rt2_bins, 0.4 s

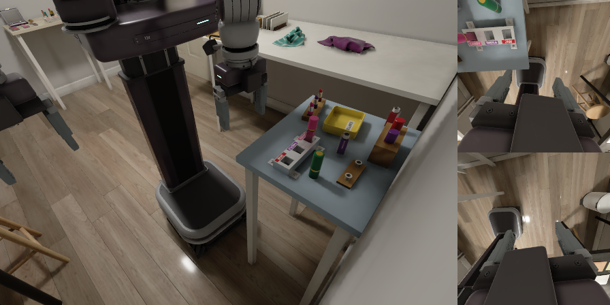R 343 -401 243, 6 1 -100, 14 -99 0, 86. L 424 -34 186, 1 0 -100, -12 -99 0, 86. Base. Camera 761 -324 490, -59 43 -68, 63 77 -7

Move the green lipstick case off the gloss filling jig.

0 136 185 104 132 103 178 40 148 148 117 127 122 78 40 128 128 128
